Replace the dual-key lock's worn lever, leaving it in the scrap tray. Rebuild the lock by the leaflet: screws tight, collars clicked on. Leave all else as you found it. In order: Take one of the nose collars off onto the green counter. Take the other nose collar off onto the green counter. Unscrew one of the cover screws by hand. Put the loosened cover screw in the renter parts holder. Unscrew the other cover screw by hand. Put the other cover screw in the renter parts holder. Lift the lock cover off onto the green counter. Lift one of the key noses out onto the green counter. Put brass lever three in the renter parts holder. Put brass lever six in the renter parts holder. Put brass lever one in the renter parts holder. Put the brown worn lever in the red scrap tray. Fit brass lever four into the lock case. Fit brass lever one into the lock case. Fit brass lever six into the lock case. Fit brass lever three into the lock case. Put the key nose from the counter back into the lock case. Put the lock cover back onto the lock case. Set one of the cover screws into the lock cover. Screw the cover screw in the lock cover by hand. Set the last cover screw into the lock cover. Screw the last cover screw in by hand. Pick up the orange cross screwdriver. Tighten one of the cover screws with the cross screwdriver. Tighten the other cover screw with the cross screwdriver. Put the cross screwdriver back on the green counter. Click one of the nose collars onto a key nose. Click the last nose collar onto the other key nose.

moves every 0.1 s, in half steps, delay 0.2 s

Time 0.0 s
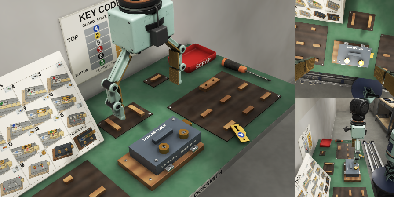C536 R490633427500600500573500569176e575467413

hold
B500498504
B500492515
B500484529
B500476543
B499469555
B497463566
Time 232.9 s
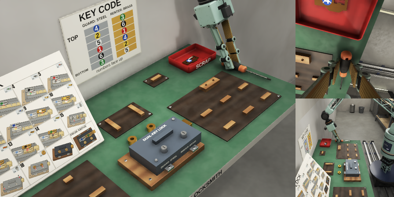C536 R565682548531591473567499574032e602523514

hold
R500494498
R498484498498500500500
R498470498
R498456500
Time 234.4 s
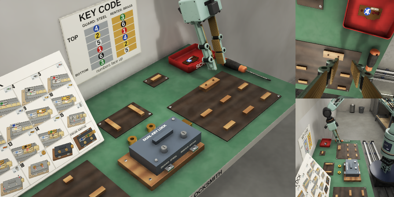C536 R543669524523595480569498573042e596510490

R422500418507504511500
R424500416507502511500
R424500418507502511500
R424500418505502511500
R424500418505502511500
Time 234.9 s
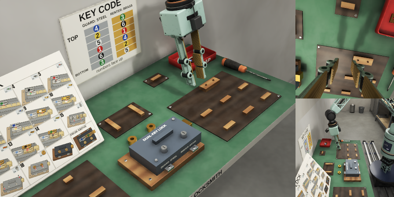C536 R523669502516598488570498571042e589508473

R424500418507502511500
R424500418508502513500
R422500418508502513500
R424506420507504511500
R427514422507504511500
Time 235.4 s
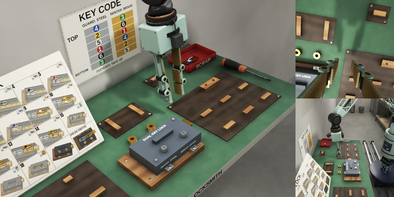C536 R503669480507600495571498570042e582509457

R441528438505502509500
R463540460503500508500
R482540484
R495522495
R500508500
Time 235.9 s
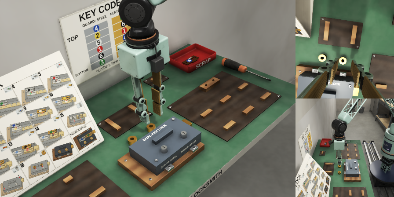C536 R488675464502600501573498569042e575515447

R502502502
hold
hold
R500504500
R500520500
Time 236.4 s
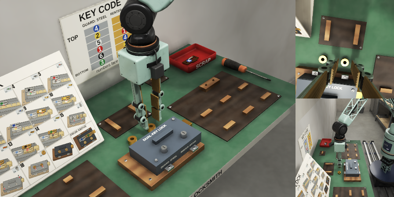C536 R488677464500600500573499569042e575515447

R500536500
R500534500
R500516500
hold
hold
